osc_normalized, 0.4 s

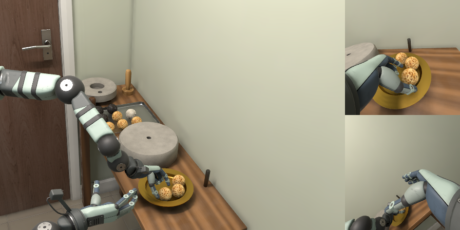R 515 -218 290, 32 95 5, 95 -31 -3, 81, tips 13 -10 103, 18 89 104, 3 90 105, -11 90 102. L 673 27 60, 50 -35 -79, -58 -82 0, 41, tips 13 -3 105, 12 -76 105, 5 -37 60, -8 -34 54. Base. Camera 520 -959 974, 14 84 -52, 99 -10 9

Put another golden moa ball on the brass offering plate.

[0.000, 0.000, 0.000, 0.000, 0.000, 0.000, -1.00, 0.000, 0.000, 0.000, 0.000, 0.000, 0.000, 0.000, 0.000, 0.000, 0.000, 0.000, 0.000, -0.223, 0.304, 0.246, 0.016, 0.001, 0.064, -0.03, 0.000, 0.000, 0.000, 0.000, 0.000, 0.000, 0.000, 0.000, 0.000, 0.000, 0.000, 0.000, 0.000, 0.000, 0.000]
